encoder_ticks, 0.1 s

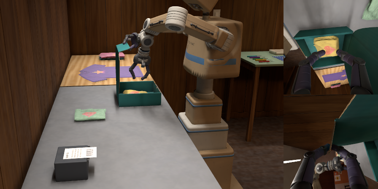R joints 86 56 -95 126 4 -21 -91, 480 -84 322, 64 76 -9, -14 0 -99, 0, tips 0 -8 147, 0 7 145. L joints 118 22 -114 105 -51 14 -5, 422 97 168, 13 -31 -94, 99 0 14, 30, tips 0 23 146, 0 -23 146. Torso joints 461. Base. Camera 639 1769 628, -13 -94 -32, -99 14 0
3031,2684,963,3486,2091,1812,1010,0,0,-8,147,0,7,145,3389,2302,749,3240,1470,2206,1990,30,0,23,146,0,-23,146,461,0,0,2048

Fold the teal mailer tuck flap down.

2965,2676,936,3471,2210,1831,855,0,0,6,139,0,-2,141,3388,2302,748,3239,1470,2205,1990,30,0,23,146,0,-23,146,461,0,0,2048
